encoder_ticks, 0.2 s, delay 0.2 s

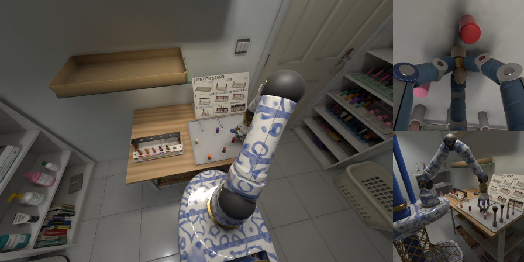R joints 36 37 2 111 -3 31 -11, 423 -242 55, 1 -1 -100, 94 -34 1, 10, tips 0 -12 146, 12 7 146, -11 6 146. Torso joints 506. Base. Head -11 54. Camera 12 136 771, 58 -12 -80, -20 -98 0
2454,2470,2076,3313,2016,2402,1921,10,0,-12,146,12,7,146,-11,6,146,506,0,0,2048,1919,2657

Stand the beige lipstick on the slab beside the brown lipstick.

2446,2391,2080,3321,2022,2472,1927,0,0,-4,141,0,0,139,0,0,140,506,0,0,2048,1920,2657
